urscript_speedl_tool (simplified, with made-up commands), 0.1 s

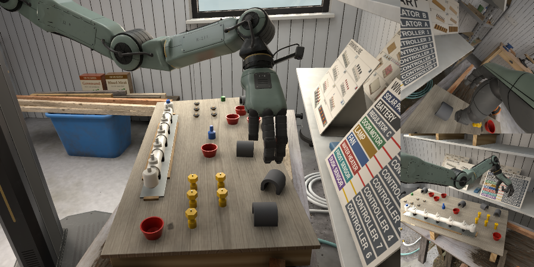R 132 329 594, 0 100 0, -5 0 -100, 76, tips 20 8 149, 31 103 150, 8 104 150, -14 49 79. Base. Camera 1264, -3 44 90, 100 7 0

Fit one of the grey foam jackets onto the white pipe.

speedl(in_tool([0.000, 0.001, 0.017, 0.00, 0.00, 0.00]), a=5)
rq_move(87)
set_thumb([0.000, 0.000, 0.000])
set_index([0.000, 0.000, 0.000])
set_middle([0.000, 0.000, 0.000])
set_ring([0.000, 0.000, 0.000])
set_base([0.000, 0.000, 0.00])
